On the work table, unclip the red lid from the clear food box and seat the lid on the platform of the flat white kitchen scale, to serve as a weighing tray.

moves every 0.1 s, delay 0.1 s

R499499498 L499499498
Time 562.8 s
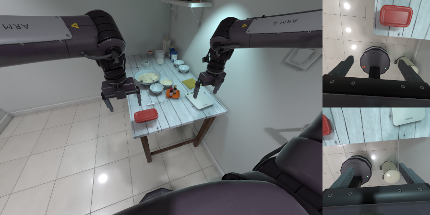C547 R556596359500600500595500530110e591509293 L459589331500600500595500530110e416510270

R497500500503498502500 L498501500502502500500
R492501502508495505500 L497504504505506501500e501498499
R487501503514492508500 L496508507507510502500e499498497
R483502504518490511500 L495510510510513502500
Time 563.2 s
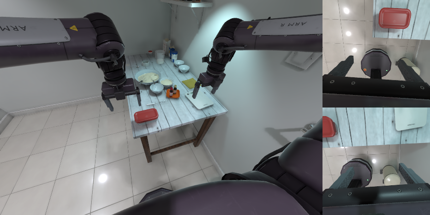C548 R554597360495600508594502535110e595510291 L459591332499600505597500524110e415510269

R479502505519489514500 L494512512512515502500
R476501506520487515500 L493513514513517501500
R475502506519487515500 L493513515513517500500
R475502505518487515500 L494513514513517499500
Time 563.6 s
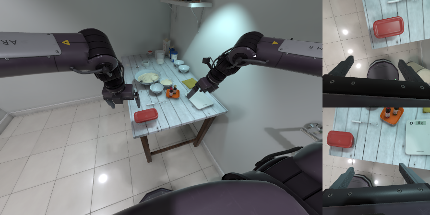C547 R543598363467588535583509555110e613529281 L456597340501597525600500497110e408512266

R474501504518486516500 L495513514514517498500
R473501503517485516500 L495513514514517498500e480510493
R472501502516485517500 L495512513513517497500
R471502501515484517500e500550493 L496511513512517496500
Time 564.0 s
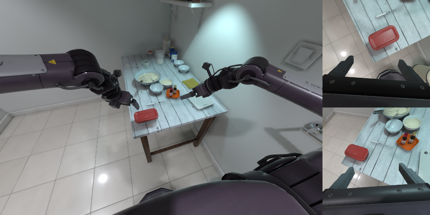C547 R533599366442569545568510573110e620552277 L454603346511591541596500474110e401515264

R469502500513483517500e498521498 L496512513512517495500
R470502500512483516500e495519504 L495511512512516494500
R468503501511482516500e487535512 L496512511511516494500
R464504500510480516500 L498512512511517493500
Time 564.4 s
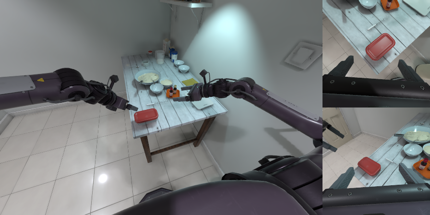C547 R520600367417542537544508589110e619568276 L453608352529581551587500450110e391523260

R459506500508479514500 L498512512511517492500
R455508499506478510500 L497511510510516492500
R452509499504478506500 L496510509509516492500e491528501
R452511500502479499500 L497509508508515492500e493532503
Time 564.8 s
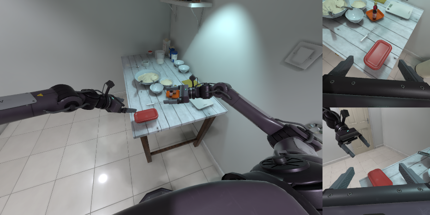C547 R501604367403522510512504599110e606586288 L452613357551568552571500430110e385534258

R452513500502480493500 L497509507507515491500
R454513501503482486500 L497509508507515490500
R457514502504485479500 L498510509507516489500
R462514503506489476500 L497510508506516489500
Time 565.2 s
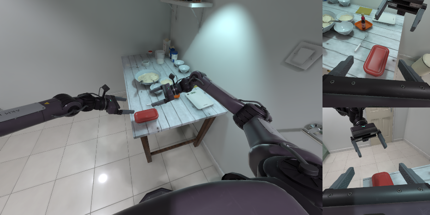C548 R478612368410540481480502598110e577579314 L451619362574552542550500413110e384549261

R468513503507492476500 L497510506505516489500
R478510502507494479500 L498507504504513491500
R486506501506497484500e466471511 L499505503503509493500
R493503500504499491500e481481505 L501502501502505496500
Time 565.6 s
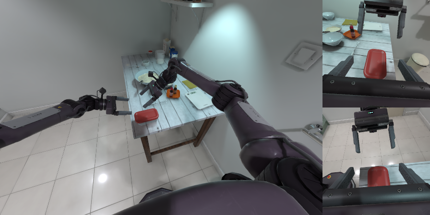C548 R468617370429567478470501596110e559565322 L450623365588538529531500405110e391561267

R499500499502500497500e490493503
hold
R501499498500500500500
hold
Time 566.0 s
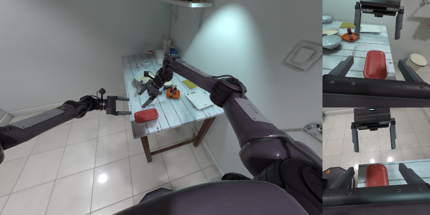C548 R467617370431570479470500595110e558563323 L450623365589537528530500405110e391562268

R500499498
hold
R501498497
R501498496 L501498497
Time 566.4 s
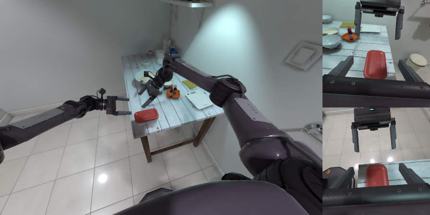C548 R467617370431570479470500595110e558563323 L450623365589537528530500405110e391562268

hold
hold
hold
R501500498 L500500499
R501505498e494505501 L500505499e504508503
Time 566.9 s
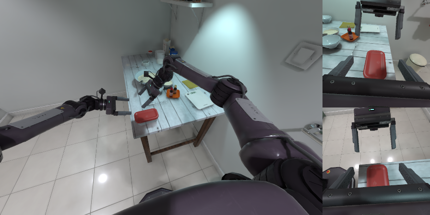C548 R467616370431570479470500595110e558564323 L450623364588537528530500405110e391562268

R501513498e494513501 L501512499e504516503
R500520498e494519501 L501519499e504523503
R500524498e494522500 L500524499e504527503
R500523498e494521500 L500523498e504526503
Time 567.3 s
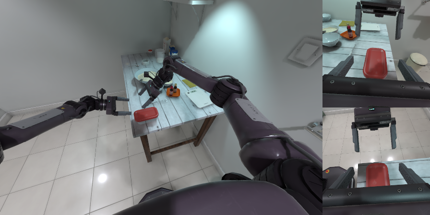C547 R467617370431570479470500595110e558564323 L450623365588537528530500405110e391562268

R501519498e495518501 L501519498e504522503
R501517498e495518501 L501517498e503522503
R501519498e494520501 L501519499e503524503
R501520498e494520501 L500520499e503524503
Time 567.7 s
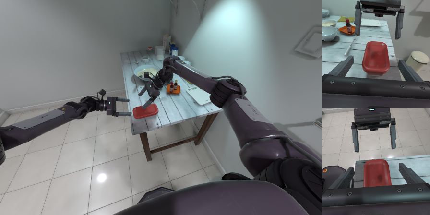C548 R467618370431570479470500595110e558564323 L450624364589537528530500405110e391562268

R500517498e495518501 L500516499e502521502
R500509498e495512501 L500508499e501515501
hold
hold
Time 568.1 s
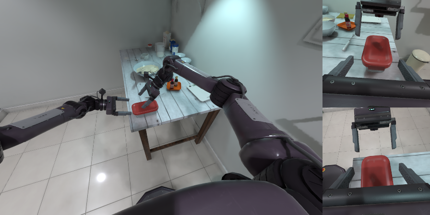C548 R467617370431570479470500595110e558564323 L450623364589537528530500405110e391562268

L501500498
hold
hold
R497509497 L504512499
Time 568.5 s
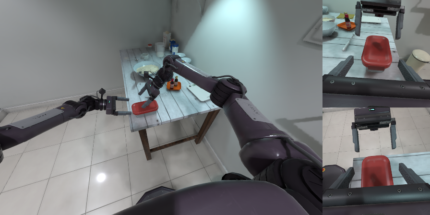C548 R467617370431570479470500595110e558564323 L450623365588537528530500405110e391562268

R494517495 L508524500
R494522495 L513531501
R496522496500500500500 L516531503
R498519496 L519526503
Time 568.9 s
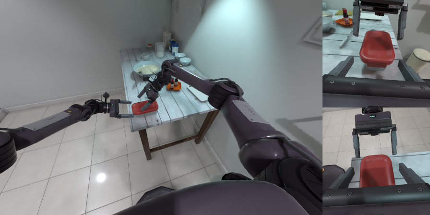C548 R465623369431570478470500595110e557567323 L453632365589537528530500405110e395568270

R499515497 L520518504
R501511498 L518511504
R501508499 L514506503
R501505498 L507501501
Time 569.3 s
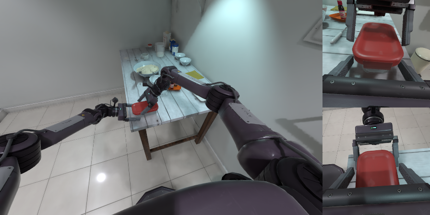C548 R464630368432570478470500595110e555570322 L461641367589537528530500405110e402575274

hold
R500499498
R500498498500500500460 L500499498500500500460
R500499498500500500460 L501499499500500500460
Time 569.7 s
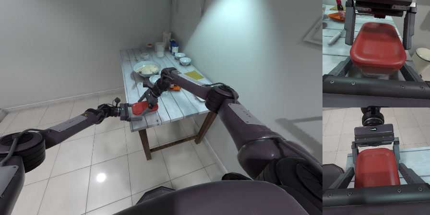C548 R464632368431570478470500595110e555571322 L463642368589537528530500405110e403575275

R500499498500500500460 L501499499500500500460
hold
R501499498500500500460
R501499498500500500490 L500499498500500500460
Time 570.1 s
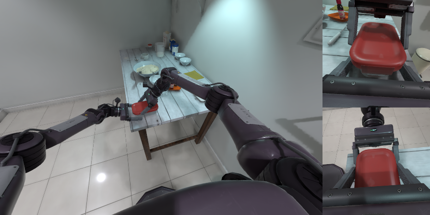C548 R464632368431569478470500595097e555570322 L463642368589537528530500405099e403575275

R500499498500500500490 L500499498500500500460
R500499498500500500490 L500499499500500500490
L500499499500500500490
L500499498500500500490
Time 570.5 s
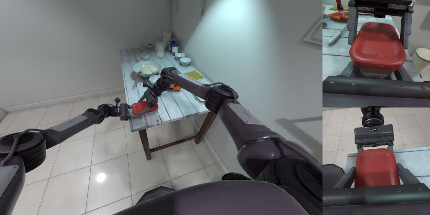C548 R464632368431569478470500595097e554570322 L463642368589537528530500405077e403575275

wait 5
R501496498
R501492498
R500489498
R500486498 L499501498500499501500
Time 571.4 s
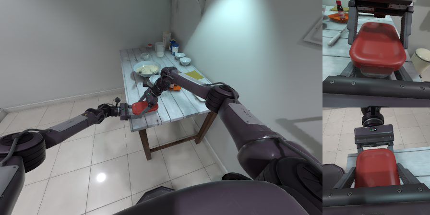C548 R464631368432570479470500595097e555570322 L463641368589537527530500404077e403575274

R500482498
R502486498
R501486498
R500485498 L501499499500500500533
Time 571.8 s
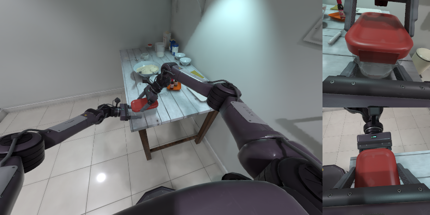C548 R464624368431569478470500595097e556568322 L463642368588537528530500405077e403575274

R500484498
R500485498
R501491498
hold
